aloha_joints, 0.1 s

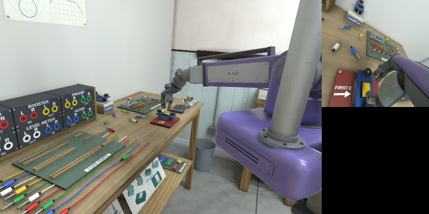R joints -7 79 81 3 -42 -7, 701 102 89, -1 -2 -100, 98 20 -1, 30, tips 15 25 122, 24 70 123, 6 70 123, -9 32 79, -18 32 70. Torso joints 701. Base. Camera -312 568 466, 87 -37 -32, -38 -92 5
[-0.123, 1.373, 0.081, 0.055, -0.738, -0.114, 0.32, 0.015, 0.025, 0.122, 0.024, 0.070, 0.123, 0.006, 0.070, 0.123, -0.009, 0.032, 0.079, -0.018, 0.032, 0.070, 0.701, 0.000, 0.000, 0.000]

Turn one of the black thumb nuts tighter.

[-0.048, 1.382, 0.108, 0.455, -0.874, -0.796, 0.32, 0.015, 0.025, 0.122, 0.024, 0.070, 0.123, 0.006, 0.070, 0.123, -0.009, 0.032, 0.078, -0.017, 0.032, 0.070, 0.701, 0.000, 0.000, 0.000]
